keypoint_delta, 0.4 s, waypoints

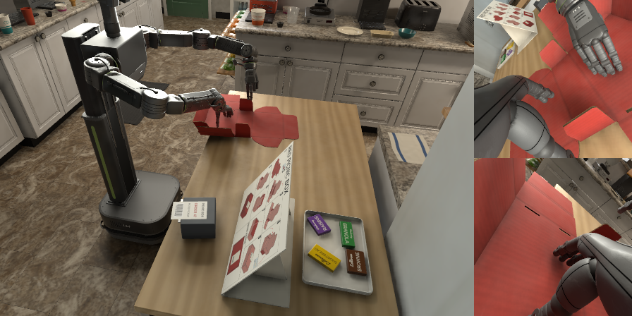R -52 864 1351, 1 100 2, 39 -3 92, 81, tips 13 -9 103, 18 89 104, 3 90 105, -11 90 102, -24 88 86. L 82 772 1464, 7 100 0, -3 0 100, 81, tips 13 11 103, 20 -88 105, 5 -90 105, -9 -34 56, -18 -32 50. Base. Camera 1757, 2 63 77, 100 -3 0

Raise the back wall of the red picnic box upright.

R502509503495498494495503494t500504501i500500500m499500501r500500500l500500500 L501505499501499491500499510t500490502i500505501m500505500r500500501l500500500 B500500500
